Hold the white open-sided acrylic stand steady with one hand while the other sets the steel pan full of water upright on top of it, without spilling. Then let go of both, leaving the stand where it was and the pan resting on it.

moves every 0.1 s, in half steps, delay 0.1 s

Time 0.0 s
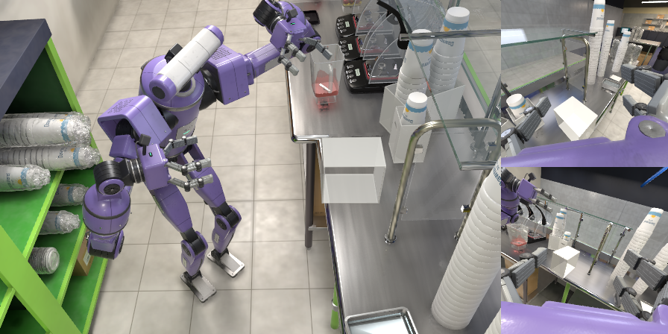C545 R453713473593507537537492408128e368787458 L533705561560529425429475434128e531744660

hold
R506502498498500501500 L506504501501498502500
R516506495492502503500 L517510502502494503500
R539514488486506508500 L536522505508486507500
R561524481481510514500 L556536508511478512500
R576532475480510520500 L567546509514472515500
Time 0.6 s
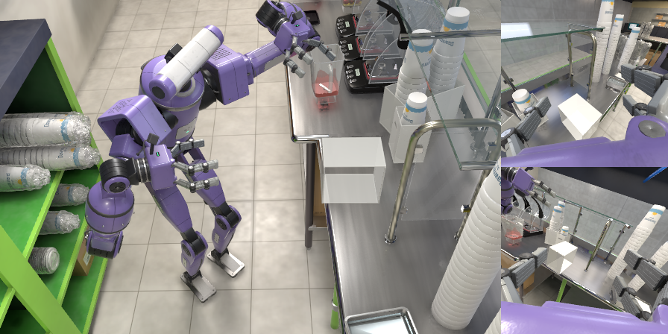C545 R460715471593514533535487407128e369785457 L538709562564534431436475428128e530743660

R586538471480510523500 L574552512515470514500
R590544467482510523500e532448479 L577556512517470512500
R589546465488510524500e543456480 L580560513520470513460
R586548465492508523500e548462484 L581566514521472512460
R583550465497508522500e554470489 L579572515522472509460
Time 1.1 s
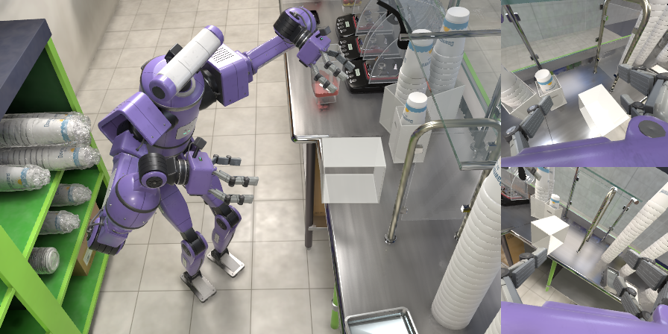C545 R484726463589539523532480407128e376771451 L560724565574553458462482409115e529737661

R583550465500508520500e560480493 L576576518521474504460
R582554463500506517500e562488496 L572580519521478502470
R579556463502508516500e563494500 L566584518519482498500
R579556463504510515500 L561586514518484494500
R579558463505512514500 L552592516516488488500
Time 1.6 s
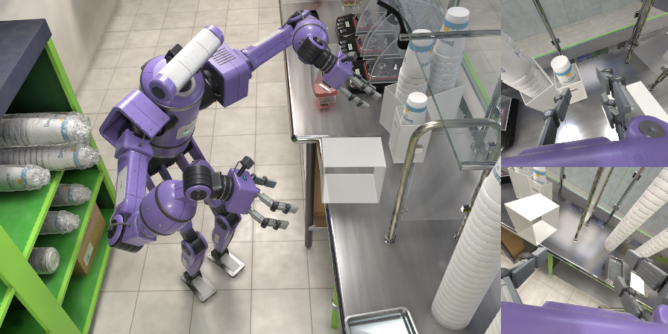C545 R509742452581555518529488405128e396765450 L581749571579560489485501401056e528728660

R578560461505512514500 L543598517512494483500
R575560461504514512500 L533600517508498477500
R574562462504516509500 L522602516503502470500
R573564460505516506500 L508598514499510468500
R571566459505518506500 L497590510494514469500
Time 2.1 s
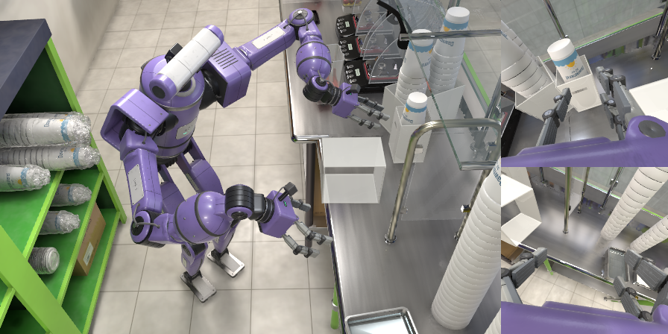C545 R527758442577563512520495402128e410765452 L590773575590542494489511401056e528729660

R570566460504520505500 L490570507493514478500
R570566460504522502500 L488544501493514488500
R570568460503522498500 L493526500496508495500
R570568460502524496500 L497510500
R567570457501526494500
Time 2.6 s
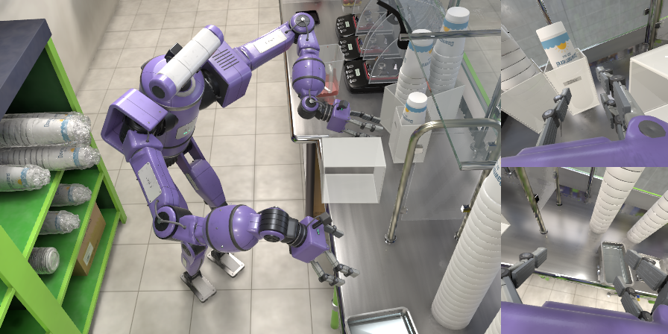C545 R547776431576564502502500400128e425767458 L588787577595528484481508402056e527736664

R566570458500526490500
R561564464499526488500
R551556469497524490500
R539542475496518491500
R525532484497514492500
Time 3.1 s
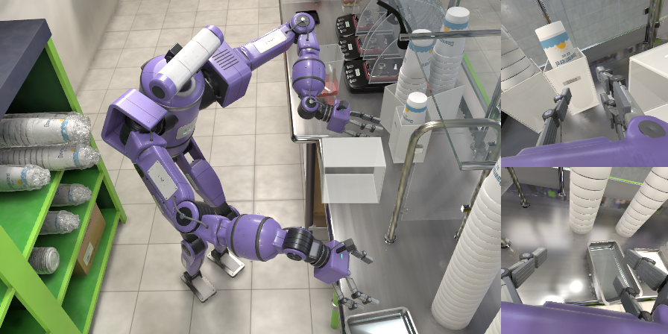C545 R563793421580559485481500402128e438770466 L588787576595528484480508402056e527735664

R516518491
R506508498499504498500
R503500500499502498500
hold
hold
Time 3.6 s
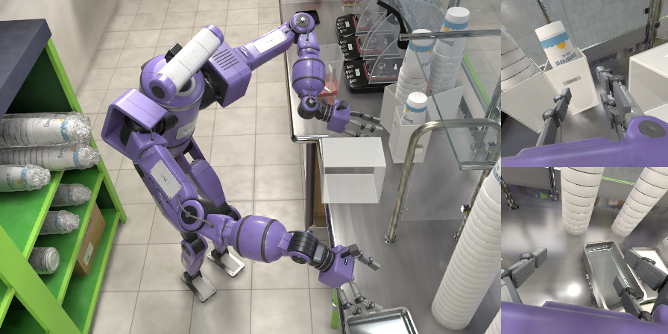C545 R566796419580556480476500403128e441772469 L588787576595528483480508402056e527735664

R503506500 L499506498499504498500
R507512500 L496516501498508494500
R514522499 L487528502497514492500
R520532497 L477540500494524492500
R519536498 L468544497494532492500
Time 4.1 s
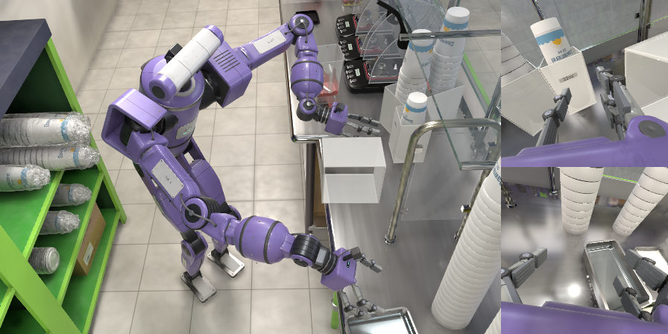C545 R568800419580556480476500403128e443771470 L586791576594523475472507404056e525738666

R513532498500502500500 L462538496496536495500
R507526500 L459528496498538501500
R505518504 L458520494501538504500
R504512512500502500500 L460514493504538505500
R507506520500504500500 L458510491504538505500
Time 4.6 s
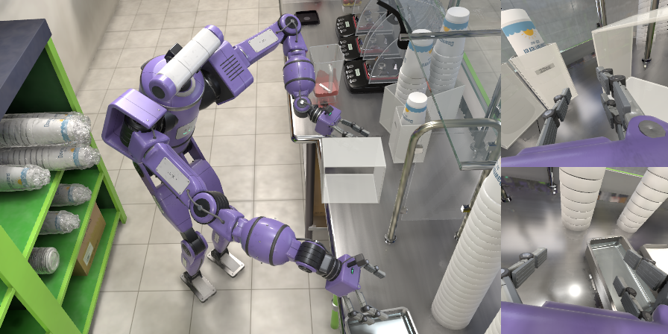C545 R571808419580556480475500403128e449771475 L575800575580522444442506419056e514745680

R509502528500504500500 L458506491506536505500
R511500537500504500500e488528501 L458502491508536507500
R512502546500506500500e491530504 L458498491508536507500
R515502554502508499500 L458496491509536508500
R517500555502508499500 L458494491510536507500
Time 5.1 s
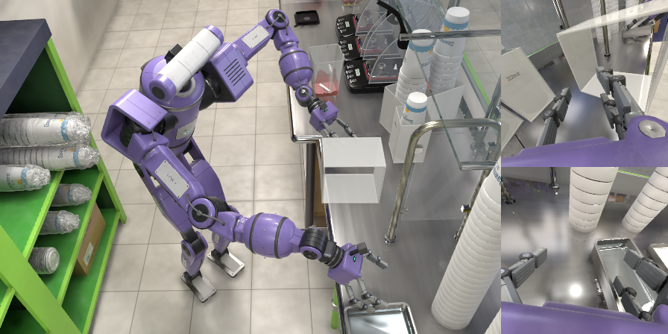C545 R573808429579556475470500404128e447777475 L563801572555531423418506444056e502744690

R518502554502506499500 L460494490510534507500
R517502555500506500500 L460492490512534509500
R517502555500506500500 L457490490513534508500
R516502551502506499500 L459488489513534508500
R515500546502506499500 L459488489513534508500
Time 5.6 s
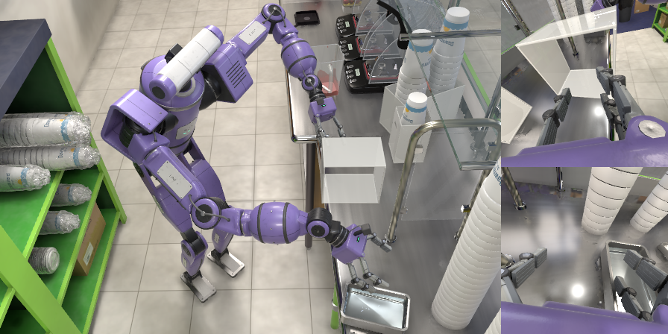C545 R578808443578556470464500407128e448781478 L551798570525544414403504474056e499739691

R513500543502506499500 L460488490515532506500
R510500533500504500500 L463486491515530506500
R506494521 L468488491511524504500e513494490
R502484506500502500500 L478492494507516502500e510506493
R497470492 L489496498504510502500e504506499
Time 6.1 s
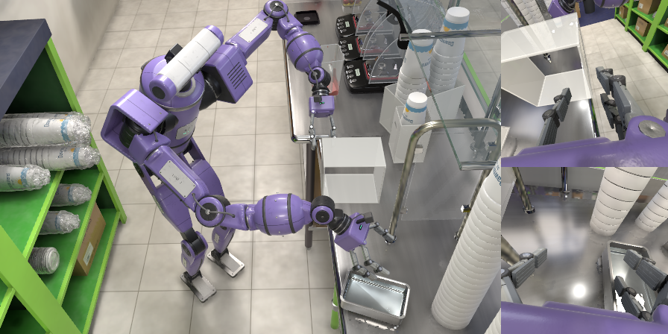C545 R580807452576556467461500408128e450783482 L542795567499555416400501501056e502733688

R490460480
R481462469502500503500
R473472465504500505500 L500500497
R459484459504500509500
R443496451506500515500 L500500500
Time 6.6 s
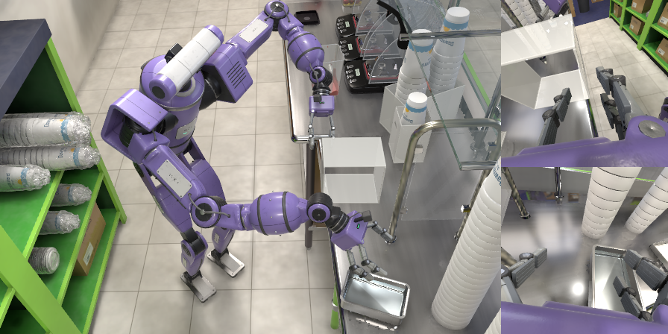C545 R575798445575558468460500408128e448779478 L541795567496556417400500504056e503734688

R436498445508500517500
R437502450508500517500
R450504460505500514500
R468504474504500509500
R483502488
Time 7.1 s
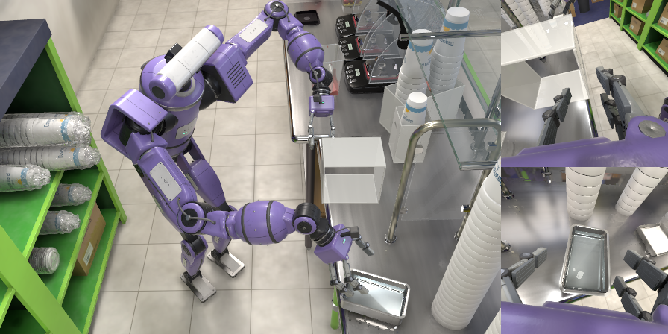C545 R560798432566569471460500408128e440776469 L541795567496556417400500504056e503734688

hold
hold
R500500500
hold
R499502496500496500500
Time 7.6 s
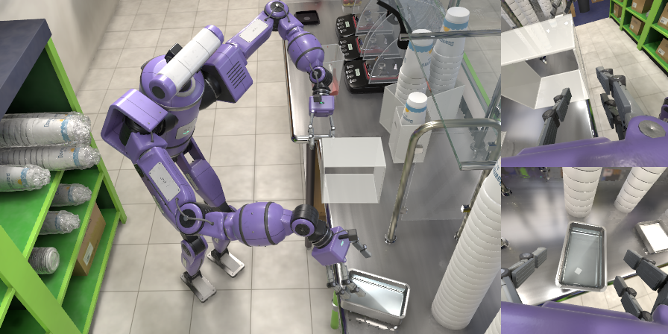C545 R559799431565570472460500408128e439775468 L541795567496556417400500504056e503734688

R501502492499494498500
R508508487498492497500
R518520484498492497500
R526530485 L500504493
R529540488 L500508480
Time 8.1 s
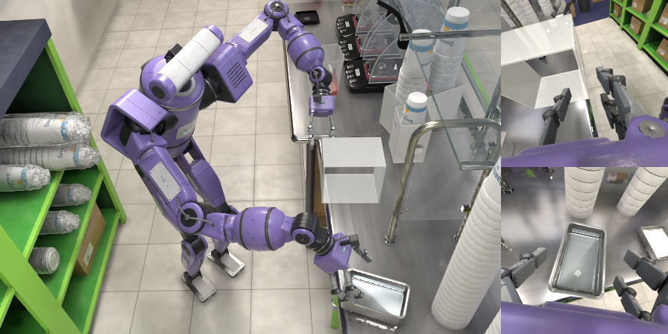C545 R561802428568569475466500406128e440775469 L541795567497556417400500504056e503734688

R526546491 L499516463503500500500
R522544493 L499524446504500499472
R517538492 L498524444504498499500
R512532496 L498520454504498499500e540488457
R509522498 L496514465504500499500e530494467
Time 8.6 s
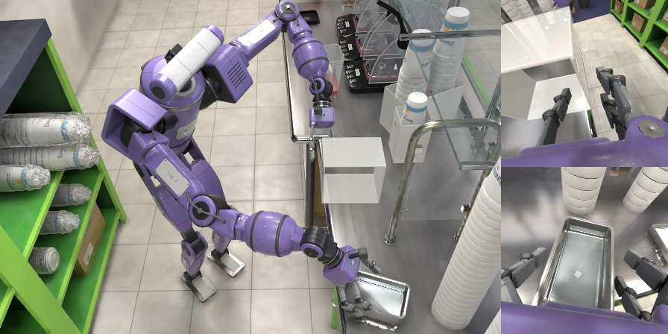C545 R568814426568569475466500406128e448774476 L540801554497559419400500504050e515730676

R506516498 L498510474
R504510499 L500508483
R502508499
hold
R498500501500500500460 L498500501500500500472
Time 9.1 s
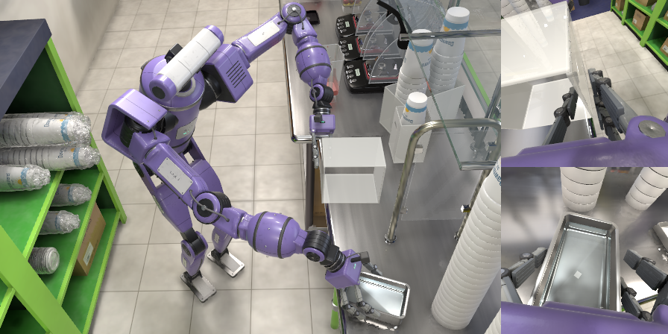C545 R569817425568569475466500406128e450773477 L540802550497560420400500504028e519729672

R500500500500500500460 L498500501
R499502498500500500460 L500500500
R500500500
R500500500500500500460
hold
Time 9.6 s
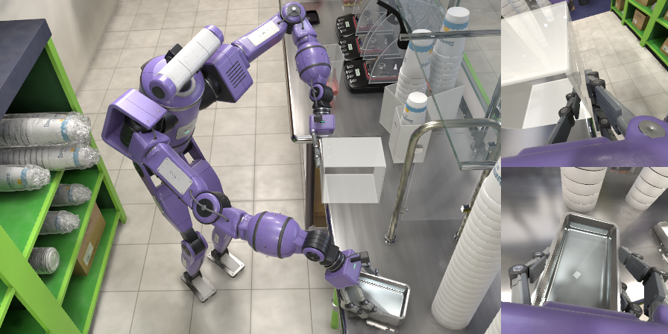C545 R569817425568569475466500406108e450774477 L540802550497560420400500504007e519729672

hold
hold
hold
hold
hold
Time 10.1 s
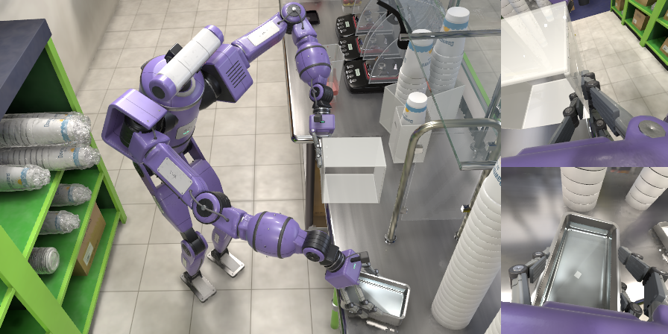C545 R569817425568569475466500406107e450774477 L540802550497560420400500504005e519729672

R500496500
R500488500
R500476500
R501460502
R501458502
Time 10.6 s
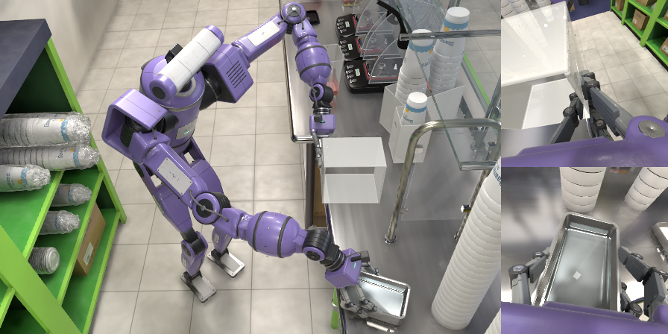C545 R568814425568569475465500406107e450773477 L540802550497560420400500504005e519729672

R500466503
R498480501
R498488501
hold
hold
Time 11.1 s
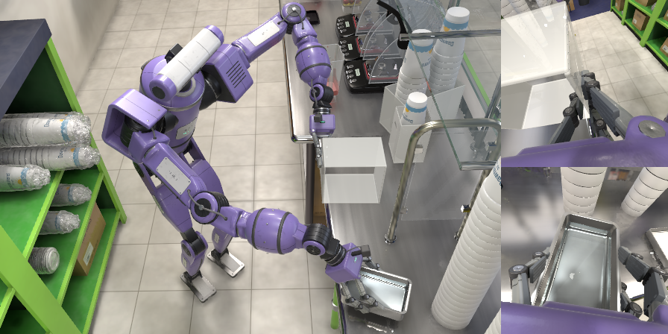C545 R568809426568569475466500406107e449771475 L540802550497560420400500504005e519729672

hold
hold
hold
hold
R498492507
